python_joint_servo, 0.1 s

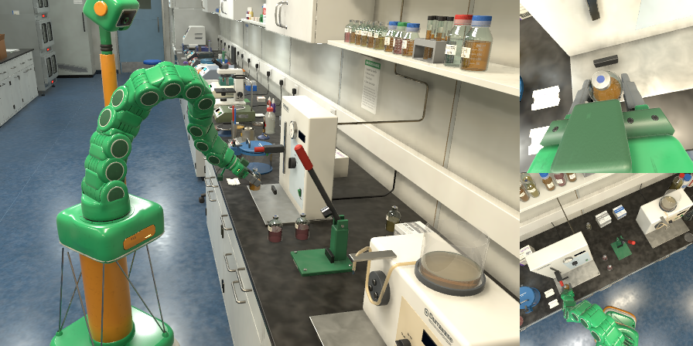R joints -80 10 18 34 38 -20 -37, 318 581 72, 58 52 -62, 67 -74 0, 54. Camera 1360 -994 810, -51 79 -35, 84 55 2
arm.servo_j([-1.388, 0.172, 0.311, 0.601, 0.656, -0.347, -0.643])
arm.gripper.move(0.054)

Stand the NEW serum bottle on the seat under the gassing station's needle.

arm.servo_j([-1.385, 0.174, 0.307, 0.596, 0.657, -0.340, -0.647])
arm.gripper.move(0.044)
